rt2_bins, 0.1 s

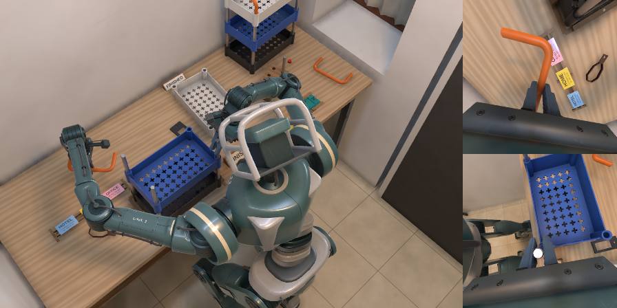R 294 -25 977, 1 50 -87, 100 1 1, 13. L 590 310 852, -1 -1 -100, -73 68 0, 13. Base. Camera -396 547 2317, 40 -37 -84, -67 -74 1

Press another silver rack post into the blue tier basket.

0 128 128 130 128 128 129 193 128 128 128 128 128 128 255 128 128 128
